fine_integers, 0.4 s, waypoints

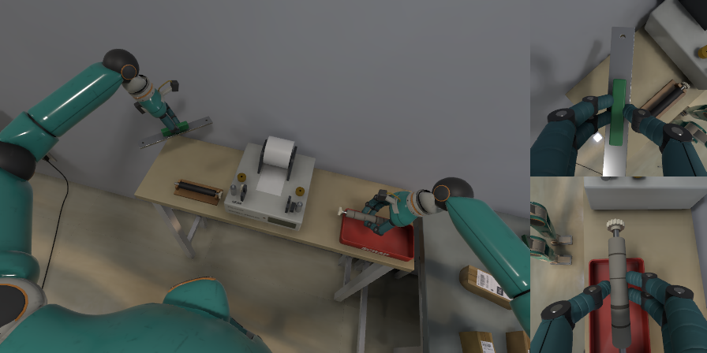R 506 -305 891, 7 41 -91, 100 1 8, 15, tips 0 -16 145, 12 16 146, -12 15 146. L 594 307 969, 21 -20 -96, -69 -72 0, 9, tips 0 13 145, 12 -14 147, -12 -14 146. Base. Camera 107 -89 1586, 54 12 -84, 27 -96 4
50640,-30527,89079,-19941,-20434,-5179,1482,0,-1623,14472,1152,1590,14589,-1152,1547,14618,59379,30718,96897,27869,-11182,4100,916,0,1255,14452,1152,-1371,14654,-1151,-1372,14622,0,0,0

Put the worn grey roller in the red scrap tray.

50932,-35883,86327,-19924,-20218,-4662,32,0,768,13281,1151,-303,13789,-1151,-491,13755,59353,30719,97028,27873,-11186,4101,0,0,-1845,12552,1151,1629,13053,-1151,1421,13126,1,-1,0
